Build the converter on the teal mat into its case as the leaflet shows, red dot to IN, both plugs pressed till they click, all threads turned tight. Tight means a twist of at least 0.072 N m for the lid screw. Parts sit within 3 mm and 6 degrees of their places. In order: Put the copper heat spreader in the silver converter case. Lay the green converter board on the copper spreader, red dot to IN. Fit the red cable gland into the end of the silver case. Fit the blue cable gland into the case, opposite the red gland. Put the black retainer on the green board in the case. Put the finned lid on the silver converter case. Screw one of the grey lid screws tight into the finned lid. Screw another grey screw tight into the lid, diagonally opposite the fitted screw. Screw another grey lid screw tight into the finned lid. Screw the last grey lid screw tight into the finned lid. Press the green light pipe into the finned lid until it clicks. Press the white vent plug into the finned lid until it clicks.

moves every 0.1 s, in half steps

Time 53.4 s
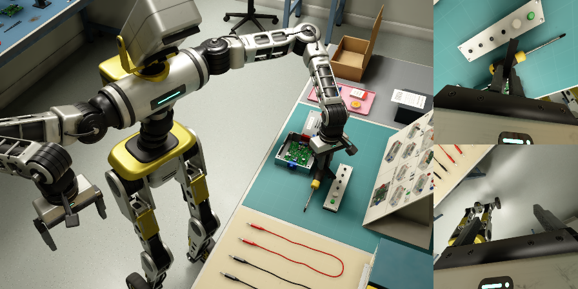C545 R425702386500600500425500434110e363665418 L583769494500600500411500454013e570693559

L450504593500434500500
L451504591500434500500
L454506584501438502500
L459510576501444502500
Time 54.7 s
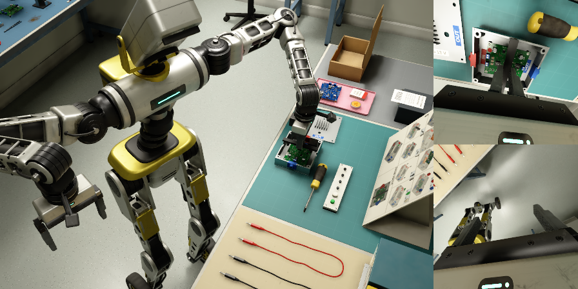C545 R425702386500600500425500434110e363665418 L570773519500600500457500410013e555694586

L500510500
L501512502
L500512500
L500512500
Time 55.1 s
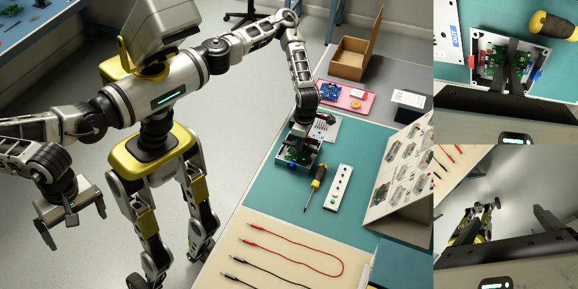C545 R426702386500600500425500434110e363665418 L570776519500600500457500410013e555694585

L500510500
L500510500
L500510500
L500512500
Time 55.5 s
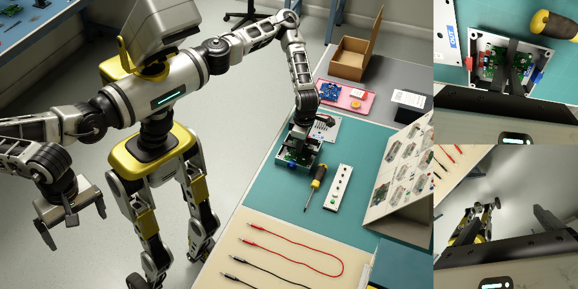C545 R425702386500600500425500434110e363665418 L570778519500600500457500410013e556695584

L500510500
L500508500
hold
hold
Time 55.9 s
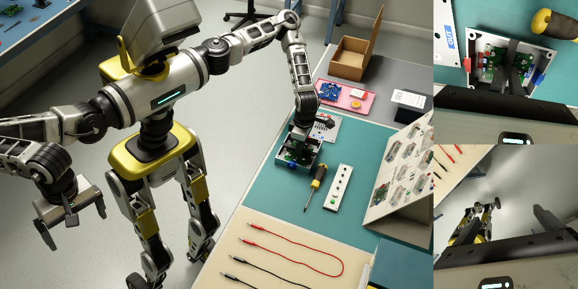C545 R425702386500600500425500434110e363665418 L570780519500600500457501410013e556695584

L500502500498500501510
L500502500498500501508
L500500500500500500500
hold
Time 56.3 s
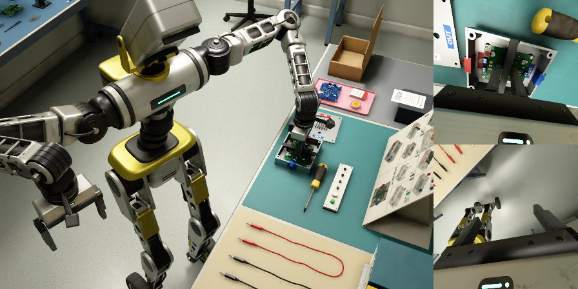C545 R426702386500600500425500434110e363665418 L570780519500600500457500410021e556695584

hold
L500500500
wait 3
L500486500
L502472504
L510466515
